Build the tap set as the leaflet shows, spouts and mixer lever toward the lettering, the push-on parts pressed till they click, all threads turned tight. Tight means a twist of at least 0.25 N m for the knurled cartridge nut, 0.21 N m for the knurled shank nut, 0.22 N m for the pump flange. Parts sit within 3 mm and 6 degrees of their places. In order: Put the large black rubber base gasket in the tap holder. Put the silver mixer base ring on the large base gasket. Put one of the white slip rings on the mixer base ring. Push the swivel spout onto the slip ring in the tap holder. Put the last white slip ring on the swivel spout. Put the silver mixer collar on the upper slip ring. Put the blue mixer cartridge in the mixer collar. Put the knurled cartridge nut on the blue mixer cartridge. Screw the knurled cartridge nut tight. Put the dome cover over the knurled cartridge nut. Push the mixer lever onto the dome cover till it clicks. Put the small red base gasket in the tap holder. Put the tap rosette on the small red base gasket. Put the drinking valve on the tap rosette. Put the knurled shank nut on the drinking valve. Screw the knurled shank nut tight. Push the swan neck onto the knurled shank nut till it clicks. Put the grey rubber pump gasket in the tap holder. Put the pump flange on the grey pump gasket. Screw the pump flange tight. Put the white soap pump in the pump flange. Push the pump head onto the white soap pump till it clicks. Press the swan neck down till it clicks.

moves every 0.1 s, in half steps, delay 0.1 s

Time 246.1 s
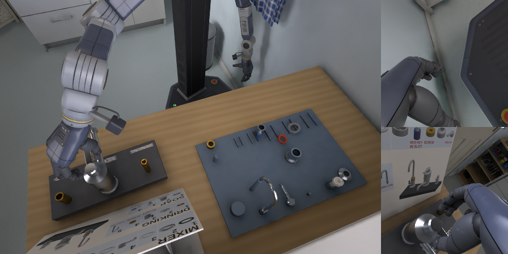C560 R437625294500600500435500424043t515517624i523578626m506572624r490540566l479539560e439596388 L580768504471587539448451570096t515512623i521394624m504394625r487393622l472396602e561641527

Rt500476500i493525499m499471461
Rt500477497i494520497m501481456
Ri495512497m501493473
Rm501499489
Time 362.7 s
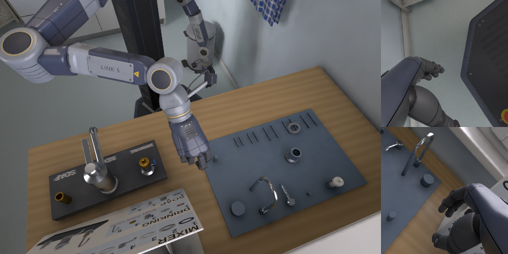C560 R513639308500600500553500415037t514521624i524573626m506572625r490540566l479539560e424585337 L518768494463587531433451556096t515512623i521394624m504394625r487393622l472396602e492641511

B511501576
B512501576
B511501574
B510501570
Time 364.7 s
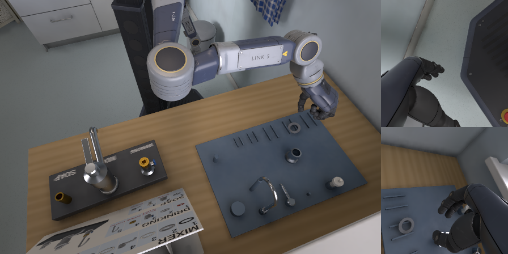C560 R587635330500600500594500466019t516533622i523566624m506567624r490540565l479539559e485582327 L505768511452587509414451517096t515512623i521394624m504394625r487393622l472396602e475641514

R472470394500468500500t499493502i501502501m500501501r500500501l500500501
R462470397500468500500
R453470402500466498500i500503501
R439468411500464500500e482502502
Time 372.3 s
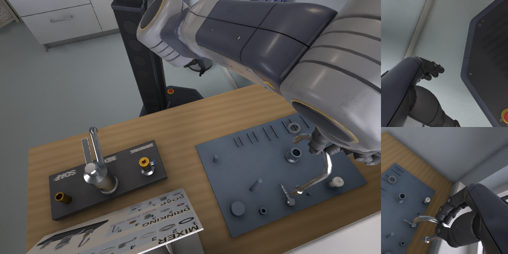C560 R550577282500600500595500532005t515536624i523555626m506556625r490542556l478542551e492559328 L505768511452587509414451517096t515512623i521394624m504394625r487393622l472396602e475641514

R507510528502488502500
R515524553506474503500
R525536572509464505500
R532544587511456507500
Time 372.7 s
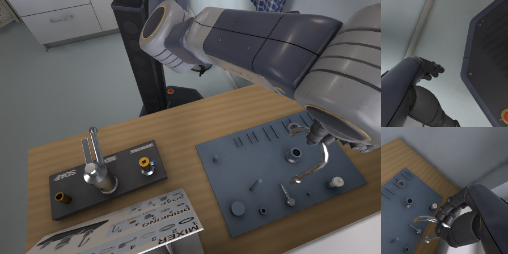C560 R555583294496600504586501552005t515536624i523555626m506556625r489542556l478542551e494565327 L505768511452587509414451517096t515512623i521394624m504394625r487393622l472396602e475641514

R535550597513450509500e526536504
R535550599513448509500e516512504
R533548597515450509500e519500506
R529544590515454507500e525494506
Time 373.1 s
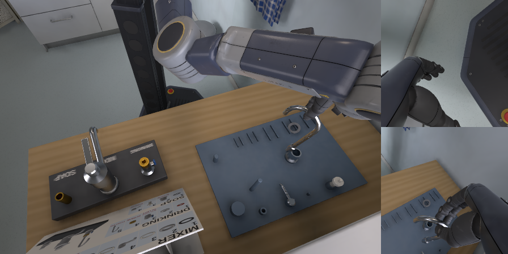C560 R562593312487599510563500578005t515536624i523555626m506556625r489542556l478542551e499570328 L505768511452587509414451517096t515512623i521394624m504394625r487393622l472396602e475641514

R525536570511464505500e523492508
R517524549506476503500e522492504
R507510528504488502500e512498503
Re502500502
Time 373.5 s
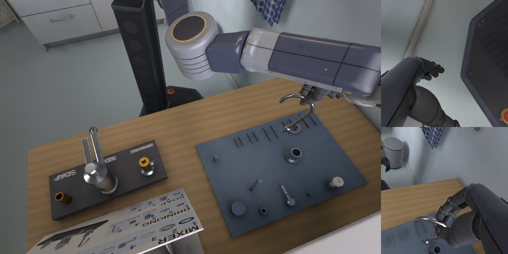C560 R566599324482598513546497589005t515536624i523555626m506556625r489542556l478542551e503569329 L506768511452587509414451517096t515512623i521394624m504394625r487393622l472396602e475641514

hold
R498496500
hold
hold
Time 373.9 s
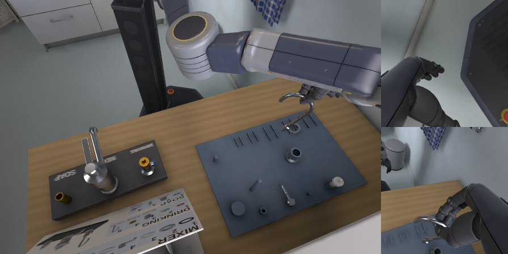C560 R566599324482598513546497589005t515536624i523555626m506556625r489542556l478542551e503569329 L505768511452587509414451517096t515512623i521394624m504394625r487393622l472396602e474641514

B501501494
B502503484
Rt501513495m500495498r500501500 B503504473
B504506462
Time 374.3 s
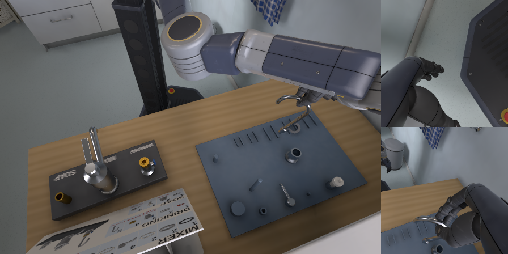C560 R561599320483598514550497586005t515536624i523555626m506556625r490542556l478542551e498569328 L509768511453587512415451520096t515512623i521394624m504394625r487393622l472396602e478641515

B506507452
B507508444
B508509437
B508511431
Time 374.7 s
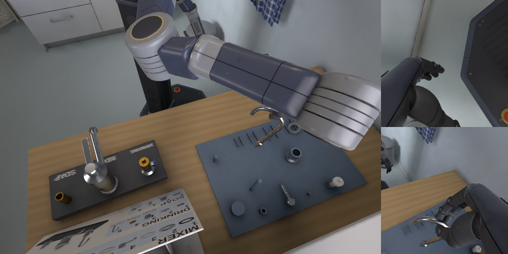C560 R540599310485598516564497577005t514536624i523555626m506556625r490543556l478542551e479569329 L521768507455587519420451535096t515512623i521394624m504394625r487393622l472396602e492641516

B509511426
B509511424
B510511424
B509511425
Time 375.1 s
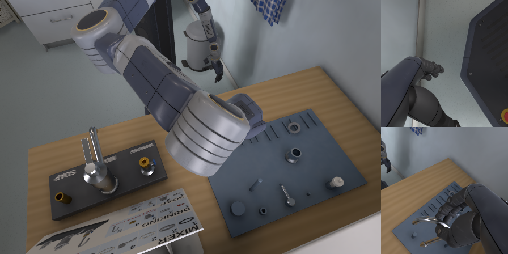C560 R509599303490598519580497560005t514536624i523555626m506556625r490543556l478542551e455569335 L537768499461587529430451552096t515512623i521394624m504394625r487393622l472396602e510641514

B509511427
B508511432
Rt502512496m500494497 B508509438
B507508446
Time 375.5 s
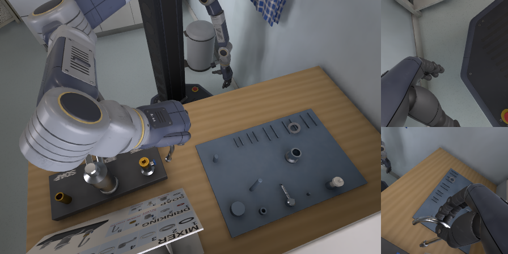C560 R478599303494598521592497539005t514536624i523555626m506556625r490543556l478542551e434569346 L550768487469587537444451567096t515512623i521394624m504394625r487393622l472396602e526641509

B505507455
B504505465
B503504475
B502502486
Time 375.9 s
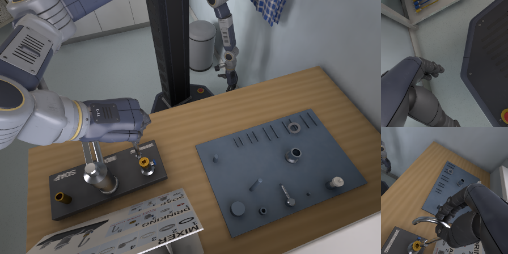C560 R466599305496598522595497531005t515536624i523555626m507556625r490543556l478542551e424569353 L555768481472587540451451572096t515512623i521394624m504394625r487393622l472396602e534641505

hold
hold
hold
hold
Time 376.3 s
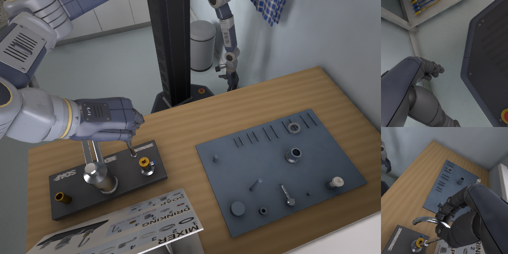C560 R465599305497598522595497530005t515536624i523555626m507556625r490543556l478542551e424569353 L555768480473587541451451572096t515512623i521394624m504394625r487393622l472396602e535641504

R502502484e523482488 Le513492489
R504506461e552458473
R507512469e542462482
R506518497498498500500e502492502
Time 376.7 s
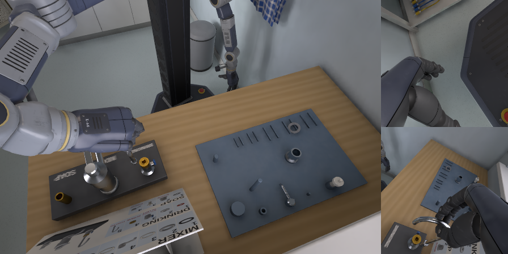C560 R466601299497597522595497530005t515536624i523555626m507556625r490543556l478542551e431563350 L555769480473587541451451572096t515512623i521394624m504394625r487393622l472396602e536641503

R500516524e465508517
R498514540e450508525
R499508536
R502502518
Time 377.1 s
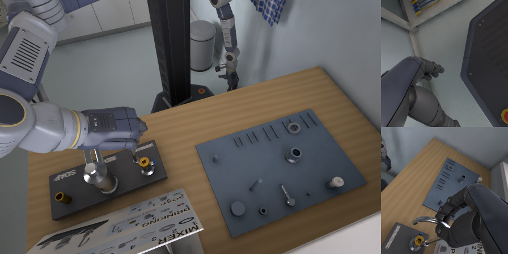C560 R465605305496598521595497531005t515536624i523555626m507556625r490543556l478542551e422564354 L555768481473587540451451572096t515512623i521394624m504394625r487393622l472396602e536641503

hold
Rt503512497m499493497
hold
R497500506502500498500
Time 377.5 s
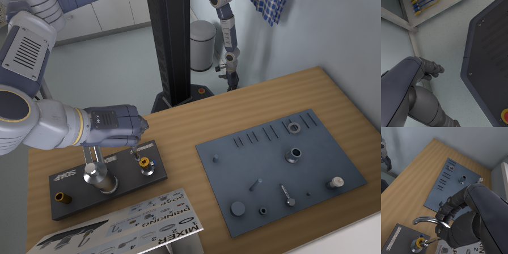C560 R466605305496598522595497531005t515536624i523555626m506556625r490543556l478542551e422564354 L555768480473587541451451572096t515512623i521394624m504394625r487393622l472396602e536641503

R497506506503502494500
R497510506503504492500
R499510506503504492500
R500506504
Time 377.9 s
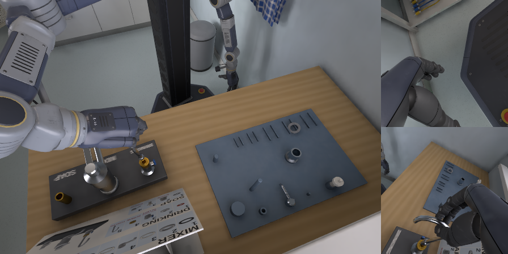C560 R465607306502597524595491529005t516536624i523555626m506555625r490543556l478542551e421567355 L555768481473587541451451572096t515512623i521394624m504394625r487393622l472396602e536641503

R500500504500502498500
hold
Rt501512496m500495498
hold
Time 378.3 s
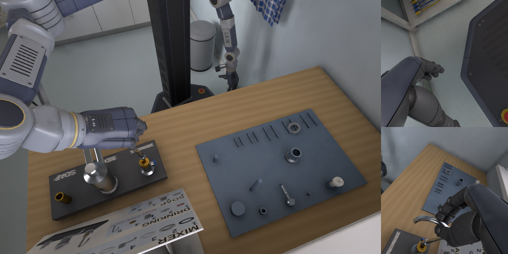C560 R465607306503597524595490528005t515536624i523555626m506556625r490543556l478542551e420568355 L555768481473587540451451572096t515512623i521394624m504394625r487393622l472396602e536641503

R500500502500494500500
R500500502498486502500
R500504502496484504500
R500508502496488504500
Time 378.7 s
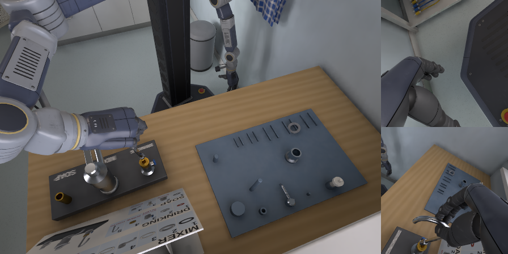C560 R465608306500597523593492535005t515536624i523555626m507556625r490543556l478542551e423567354 L555768480473587541451451572096t515512623i521394624m504394625r487393622l472396602e536641503

R500510502
R502510500500498500500
R502506500
hold
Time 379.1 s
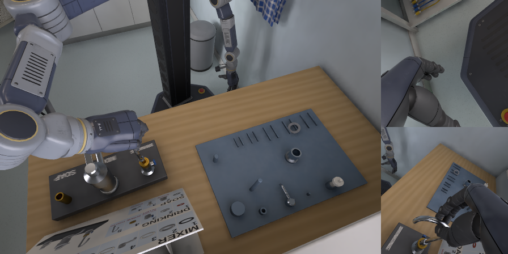C560 R465611305499597523592492538005t515536624i523555626m507556625r490543556l478542551e424568353 L555768480473587541451451572096t515512623i521394624m504394625r487393622l472396602e536641503

hold
R495504515492500497500
R490510525485500495500
R487510531483500494500t501512496i499493498m499494497e441506540
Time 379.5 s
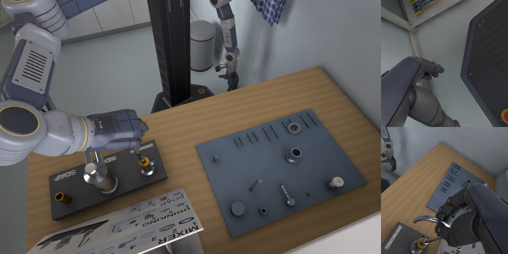C560 R464612307500598517592493539000t516542623i523552624m506553624r490543556l478542551e418569356 L555768480473587541451451572096t515512623i521394624m504394625r487393622l472396602e536641503

R489506529483500492500e446506543
R490508527483500492500e453510539
R494506525485500493500i499495498
R498502516490500497500t501507498
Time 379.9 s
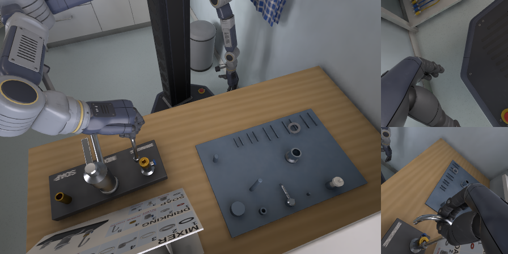C560 R462614312505600505592493540000t515542622i523551625m506552623r490543556l478542551e408571365 L555768480473587541451451572096t515512623i521394624m504394625r487393622l472396602e536641503

hold
hold
R500498502m500497499
R500496502
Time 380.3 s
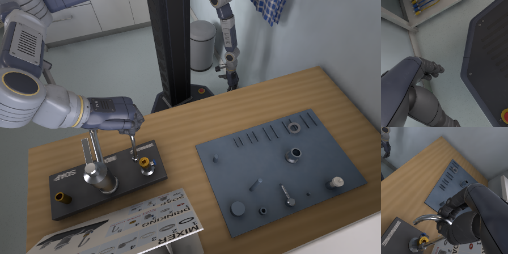C560 R462614313506600503591493540000t515542623i523551625m506552624r490543556l478542551e407571366 L555768480473587541451451572096t515512623i521394624m504394625r487393622l472396602e536641503

R500486504t501507497i499495498
R500476504
R502474502504502500500
R504478496506502499500
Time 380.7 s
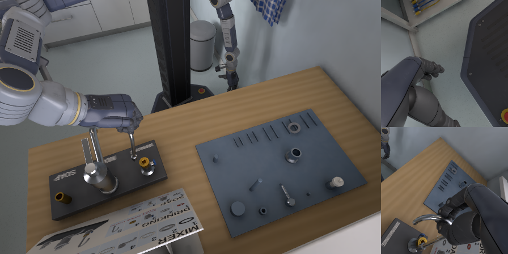C560 R462611313506600505592493539000t515542622i524551625m506551624r490543556l478542551e408570366 L555768481473587541451451572096t515512623i521394624m504394625r487393622l472396602e536641503

R507486489510502499500
R509492485514504499500t500494502i500502501m500500502r500497510l501497508
R508496481516506500500t500498501i500501500m500501501
R508498481516506500500t500504499i499498499m500499499r500499505l501499504
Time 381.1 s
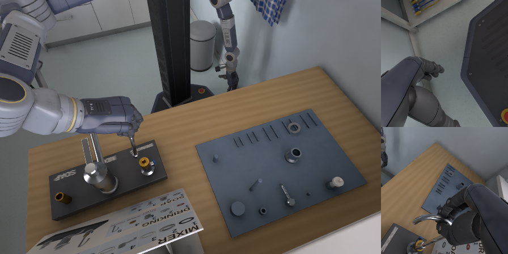C560 R464609308507598516593488535000t515539624i523552625m506552625r490540565l479539558e413570360 L555768480473587541451451572096t515512623i521394624m504394625r487393622l472396602e536641503

R510498483516506498500t501511496i499494498m500496497r500501497l500501498
R509496487514504499500t501508497i499495498m500497498r500500497l501500497
R505496493508502501500i499496499r500500497l501501498
Rr500500497l501501498
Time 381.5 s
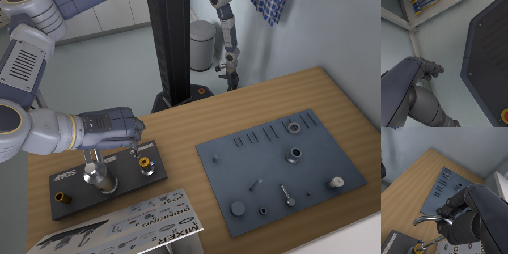C560 R465609306508597524594484531000t515542623i523551625m506551624r490540562l479539556e420570355 L555768480473587541451451572096t515512623i521394624m504394625r487393622l472396602e536641503

Rt501507498l500500498
Ri499496498m500497499r500501497l500500498
R500500502r500501497l500500498
R500506500500500498500t501508497i499495498l500501498
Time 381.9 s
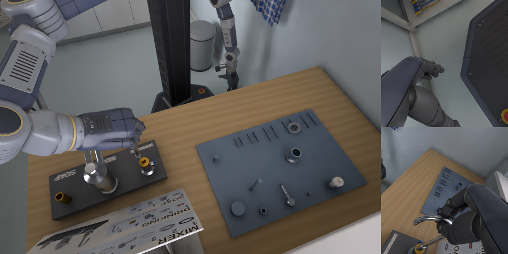C560 R465609306508597524594485531000t515542623i523551625m507551624r490541558l479540553e420570355 L555768481473587540451451572096t515512623i521394624m504394625r487393622l472396602e536641503

R500510500r500501498e504502498
R500510498500502498500m499496498l500501499e504500496
R502508498t501508497r500501499l500501499
R502504502500500500500r500501499
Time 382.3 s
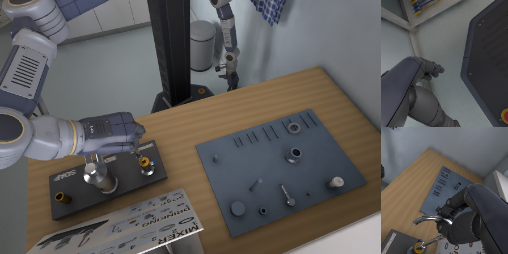C560 R465611305510597524594483530000t515542623i524551625m506551624r490542556l478542551e421571355 L555768480473587541451451572096t515512623i521394624m504394625r487393622l472396602e536641503

R500500504
hold
hold
hold
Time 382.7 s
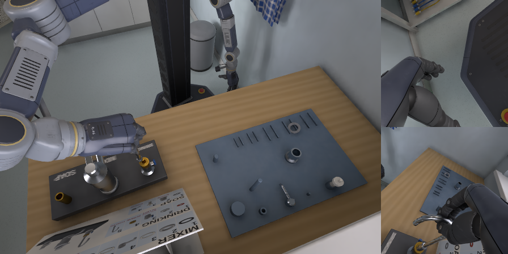C560 R465612305510597524594483530000t515542623i524551625m506551624r490543556l478542551e421571355 L555768480473587541451451572096t515512623i521394624m504394625r487393622l472396602e536641503

hold
R495502515492500497500
R490508525485500493500
R489508529483500494500
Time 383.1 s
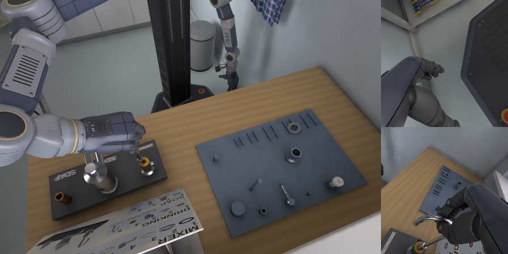C560 R464613308512598517593483532000t515542623i524551625m506550624r490543556l478542551e416572359 L555768480473587541451451572096t515512623i521394624m504394625r487393622l472396602e536641503

R491506529483500494500
R492506527483500492500
R492506525485500493500e463510538
R495504515490500497500e480502520
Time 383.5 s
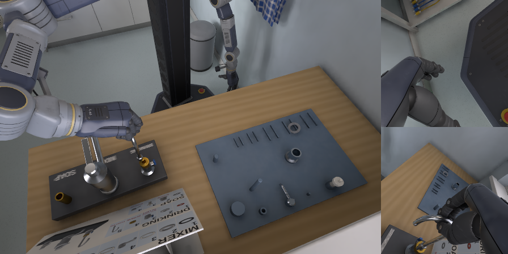C560 R462615312516598507593482533000t515543623i523550625m506550624r490543556l478542551e406575367 L555768481473587541451451572096t515512623i521394624m504394625r487393622l472396602e536640503

R499500506
hold
hold
R500490504
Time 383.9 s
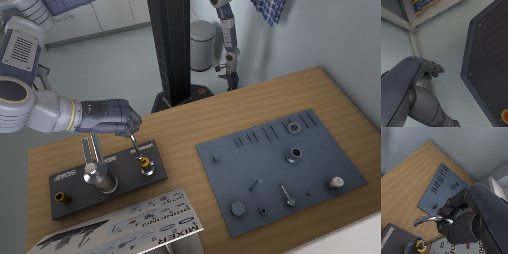C560 R462615312517598505593483534000t515543623i523550625m506550624r490543556l478542551e405575368 L555768480473587541451451572096t515512623i521394624m504394625r487393622l472396602e536641503

R500480504
R500476504
R502478504t501506498i499496499m500498499
R502486502t501502500i499498500m500499500
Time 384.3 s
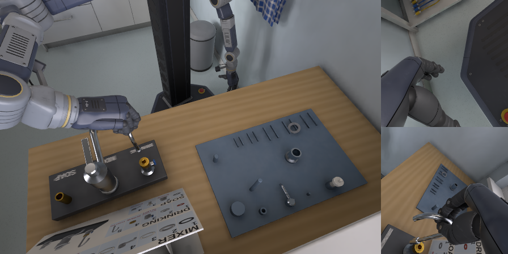C560 R462611312517598505593483534000t515543623i524550625m506550624r490543556l478542551e405574368 L555768480473587541451451572096t515512623i521394624m504394625r487393622l472396602e536641503

Rt501501500i499499500m500500501r500500501l501500501
Ri500498499m500499500r500500502l501499502
Rt501503499
Rr500499502
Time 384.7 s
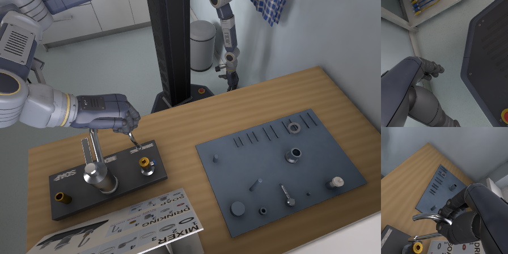C560 R462610312517598505593483534000t515541623i524550625m506551625r490543558l479541553e406574368 L555768480473587541451451572096t515512623i521394624m504394625r487393622l472396602e536640503

hold
R502498500
R507500489t500503499
R510502483
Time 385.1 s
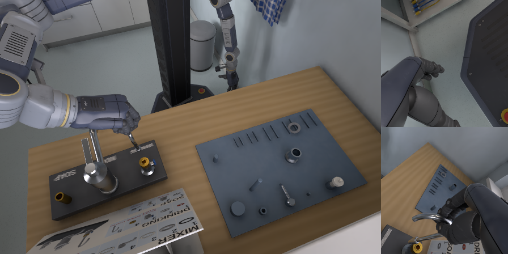C560 R463611311517598505593483534000t515541623i524550625m506551625r490542559l479541553e407574367 L555768481473587540451451572096t515512623i521394624m504394625r487393622l472396602e536640503

R510504483
R509504485e515494485
R507504487
R507504489
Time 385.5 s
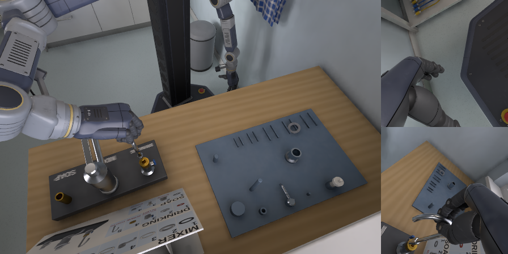C560 R465612306517598505593482534000t515541623i524550625m506551625r490542559l479541553e410573363 L555768480473587541451451572096t515512623i521394624m504394625r487393622l472396602e536641503

R505506491
R503504494
hold
hold
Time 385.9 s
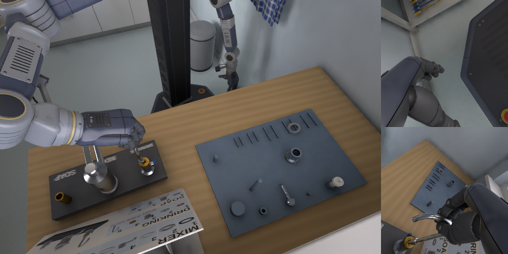C560 R465613305517598505592482534000t515541623i524550625m506551625r490542559l479541553e412574362 L555768480473587541451451572096t515512623i521394624m504394625r487393622l472396602e536641503

hold
hold
R505498506
R509500505
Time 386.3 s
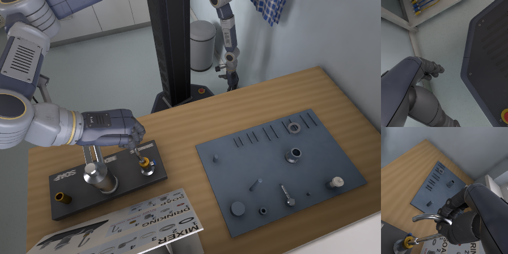C560 R466613305517598505593483534000t515541623i524550625m506551625r490542559l479541553e412574362 L555768481473587541451451572096t515512623i521394624m504394625r487393622l472396602e536641503

hold
R502498504
hold
hold
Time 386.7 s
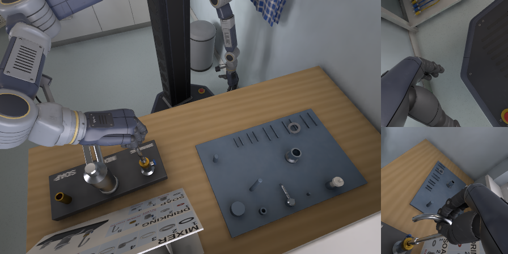C560 R466614305517598505593483534000t515541623i524550625m506551625r490542559l479541553e412574362 L555768480473587541451451572096t515512623i521394624m504394625r487393622l472396602e536641503

hold
R503498506
hold
R503498506
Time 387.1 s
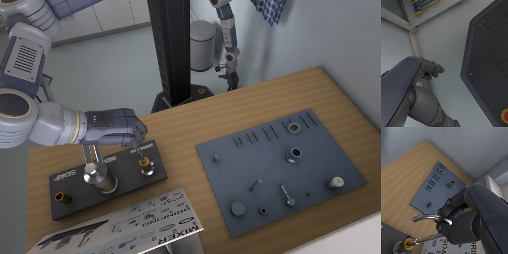C560 R467614306517598505593483534000t515541623i524550625m506551625r490542559l479541553e411574362 L555768480473587541451451572096t515512623i521394624m504394625r487393622l472396602e536641503

hold
R502498504
hold
hold
